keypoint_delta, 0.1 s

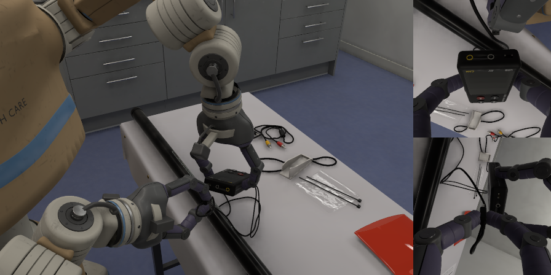R -14 424 456, 65 40 64, 17 -90 40, 0, tips 0 -8 145, 0 9 146. L 34 426 515, 10 99 8, -89 6 45, 50, tips 0 41 145, 0 -26 145. Camera 598, -1 55 84, 100 2 0

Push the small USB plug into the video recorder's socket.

R503498505501495501499503497t500533477i500451455 L500499500513500494487502507t500457485i500553467
